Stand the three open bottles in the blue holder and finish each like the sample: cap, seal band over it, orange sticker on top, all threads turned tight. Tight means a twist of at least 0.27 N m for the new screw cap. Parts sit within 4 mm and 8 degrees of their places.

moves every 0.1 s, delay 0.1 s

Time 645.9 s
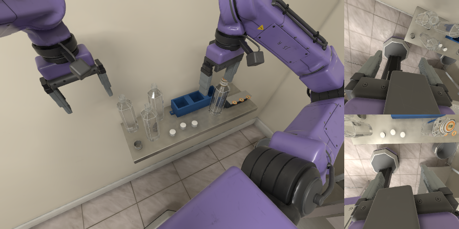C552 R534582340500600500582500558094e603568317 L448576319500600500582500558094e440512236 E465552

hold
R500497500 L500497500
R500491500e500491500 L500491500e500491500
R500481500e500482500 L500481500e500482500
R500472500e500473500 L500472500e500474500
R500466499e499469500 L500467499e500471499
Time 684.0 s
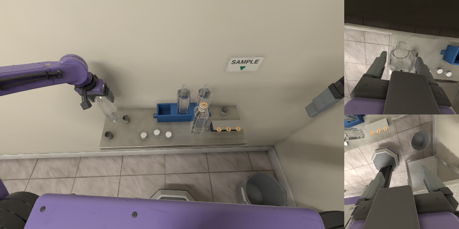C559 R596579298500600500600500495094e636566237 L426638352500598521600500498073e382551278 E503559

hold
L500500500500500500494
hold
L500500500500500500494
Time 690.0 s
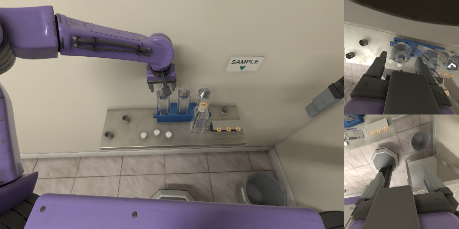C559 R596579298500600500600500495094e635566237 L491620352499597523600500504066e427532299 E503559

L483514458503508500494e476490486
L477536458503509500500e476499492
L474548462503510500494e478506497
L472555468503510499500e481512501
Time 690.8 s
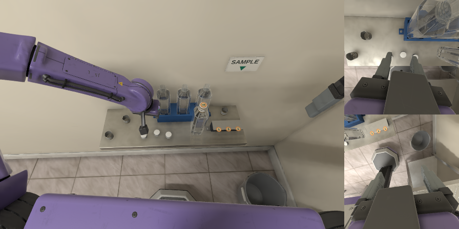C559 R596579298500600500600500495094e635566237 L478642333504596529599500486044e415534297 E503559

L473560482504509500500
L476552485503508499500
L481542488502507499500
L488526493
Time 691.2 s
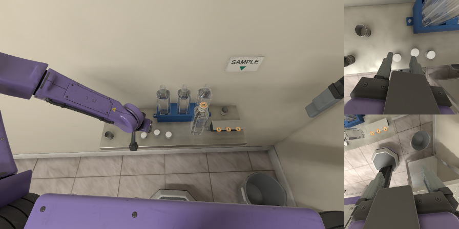C559 R596579298500600500600500495094e636566237 L470660327508594532597500477044e411545301 E503559

L494514496
hold
hold
hold
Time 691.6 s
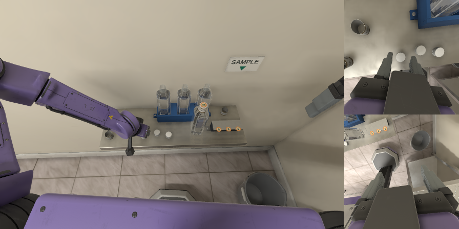C559 R596579298500600500600500495094e635566237 L468665326509594533596500474044e408550301 E503559

hold
L499507501501500500500
L499514502
L500520501
L500521501
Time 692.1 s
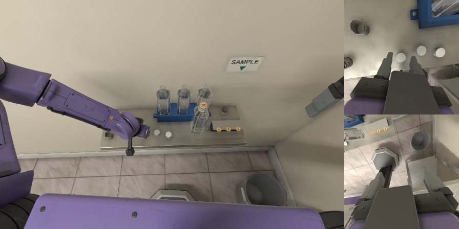C559 R596579298500600500600500495094e635566237 L468667326509594533596500474044e408551302 E503559

L500519500
L500517500
L500512500
hold
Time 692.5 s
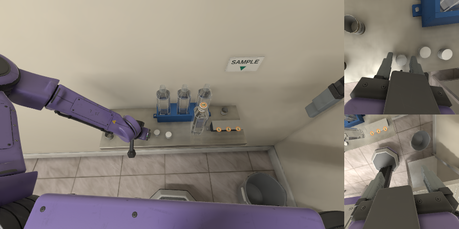C559 R596579298500600500600500495094e635566237 L468673326509594533596500474044e409557304 E503559

L500503500
hold
hold
L500500500500500500460
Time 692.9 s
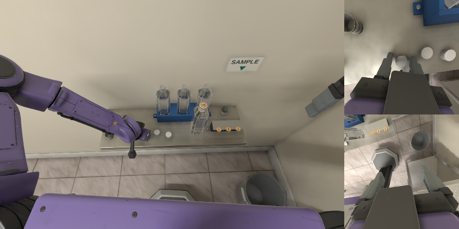C559 R596579298500600500600500495094e635566237 L468675327509594533596500474044e409558304 E503559

L500500500500500500460
L500500500500500500460
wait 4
L500487500500499500500
L501473501501497500500
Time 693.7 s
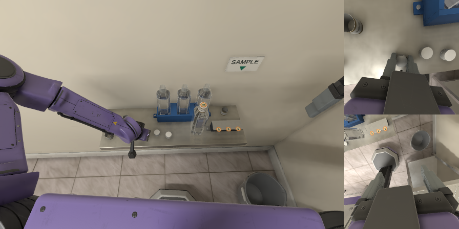C559 R596579298500600500600500495094e635566237 L468675327509594533596500474028e409558304 E503559

L505459503503491501500
L509453505505484502500
L514451506506479502500
L517451508507477503500
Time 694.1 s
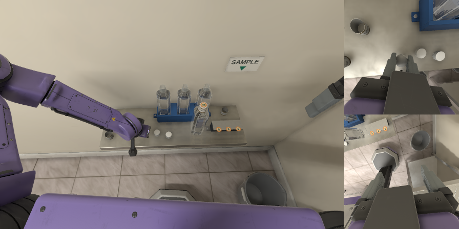C559 R596579298500600500600500495094e636566237 L469665327506593536598501481028e410551303 E503559

L519451510508476503500
L520451511508476503500e534470498
L520452512508475503500
L521452513507475502500
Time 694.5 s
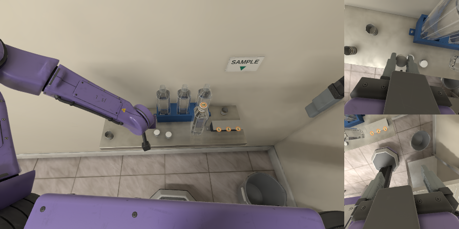C559 R596579298500600500600500495094e635566237 L474650330493590543600505506028e418541302 E503559

L521453514507475502500
L522453514507476502500
L522454515508476503500e540475488
L522454517508476503500e540479488
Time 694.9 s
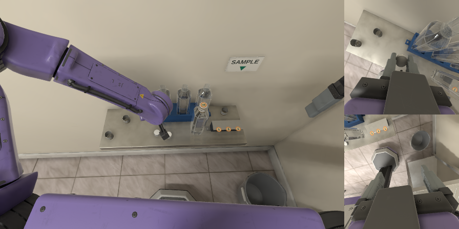C559 R596579298500600500600500495094e636566237 L480635334479586546594505532028e430532300 E503559

L522456519508475503500e540484489
L522458522507476502500
L521462526507476502500
L520467531507476502500
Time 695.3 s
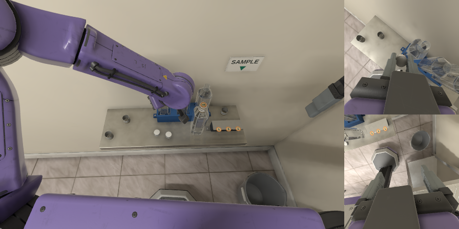C559 R596579298500600500600500495094e635566237 L487622340464581546582504556028e442526296 E503559

L515477534507478502500e539507499
L511487533507481502500e533513503
L506495524505487501500
hold
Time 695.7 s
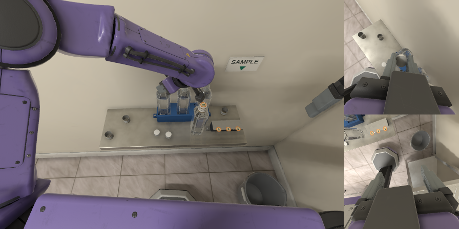C559 R595579298500600500600500495094e635566237 L492613350452577541566502575028e454527295 E503559

hold
hold
L499500500
hold
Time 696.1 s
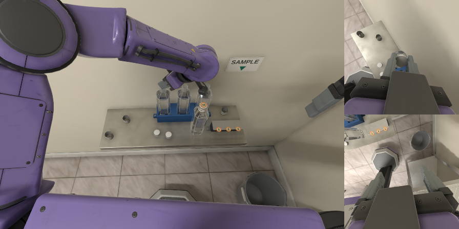C559 R596579298500600500600500495094e636566237 L493613353449576540561500579028e458529296 E503559

hold
hold
L500500501
L500500501
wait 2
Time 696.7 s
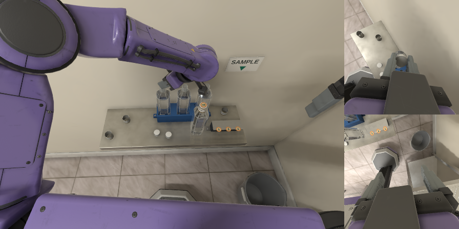C559 R596579298500600500600500495094e635566237 L493613354449576540561500579028e458529296 E503559

L499506501
L498511501
L497513501
L497511502499500500500
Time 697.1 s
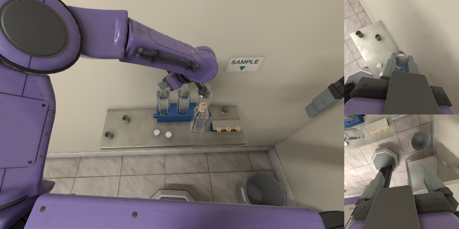C559 R596579298500600500600500495094e635566237 L493615354449576540561500579028e458530296 E503559

L497507503
L496504503
L495502504
L495501504
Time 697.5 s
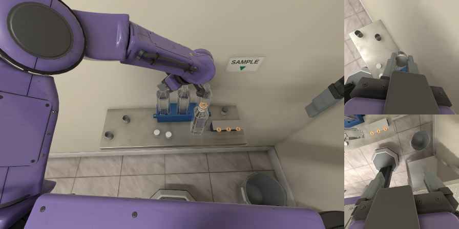C559 R596579298500600500600500495094e635566237 L492617355449576539561500579028e458531297 E503559

L495501503497500496500
L497502502494500491500
L498504501489500486500e467505510
L498505501487500483500e461508512
